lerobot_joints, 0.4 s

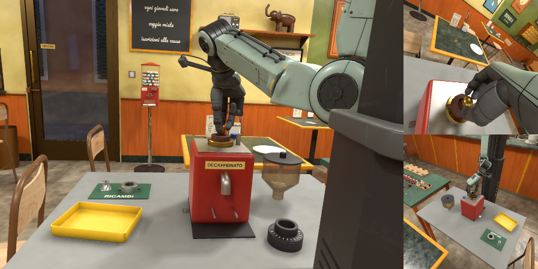R joints -45 2 112 -33 -95 56, 471 246 281, 0 1 -100, 94 -34 0, 28, tips 19 32 148, 31 79 150, 8 80 150, -13 49 79. Torso joints 835. Camera -325 216 418, 97 11 -21, 12 -99 5
{"j1.pos": -45.0, "j2.pos": 2.1, "j3.pos": 112.3, "j4.pos": -33.0, "j5.pos": -95.2, "j6.pos": 56.4, "grip.pos": 24, "thumb_x.pos": 19.2, "thumb_y.pos": 32.3, "thumb_z.pos": 148.2, "index_x.pos": 30.9, "index_y.pos": 79.3, "index_z.pos": 150.3, "middle_x.pos": 8.5, "middle_y.pos": 79.5, "middle_z.pos": 150.0, "ring_x.pos": -13.4, "ring_y.pos": 48.6, "ring_z.pos": 79.4, "t1.pos": 834.8}

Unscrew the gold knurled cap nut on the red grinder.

{"j1.pos": -47.5, "j2.pos": 7.9, "j3.pos": 105.4, "j4.pos": -39.0, "j5.pos": -107.2, "j6.pos": 73.8, "grip.pos": 3, "thumb_x.pos": 19.1, "thumb_y.pos": 36.6, "thumb_z.pos": 148.3, "index_x.pos": 30.9, "index_y.pos": 70.2, "index_z.pos": 150.3, "middle_x.pos": 8.5, "middle_y.pos": 70.8, "middle_z.pos": 150.0, "ring_x.pos": -13.4, "ring_y.pos": 48.6, "ring_z.pos": 79.5, "t1.pos": 834.8}
